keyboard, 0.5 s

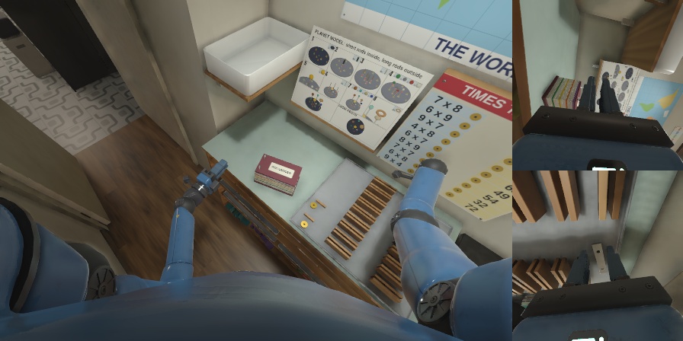R 639 818 342, 21 97 -15, 58 0 82, 34. L -133 718 471, 56 0 83, -1 -100 0, 13. Base. Camera 857, 0 85 52, 100 0 0

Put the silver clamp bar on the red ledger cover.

R> a2 f7 w2
